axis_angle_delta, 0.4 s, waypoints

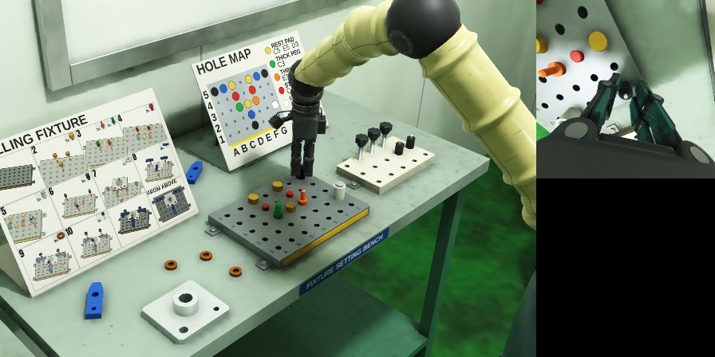R 705 -504 61, 1 0 -100, 35 -93 1, 27. Camera 290 883 913, 29 -80 -53, -93 -36 3

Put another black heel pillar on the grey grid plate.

position: -3.1 -3.4 5.4; rotation: 0.03 -0.01 -1.00 7.2; gripper: 3.0
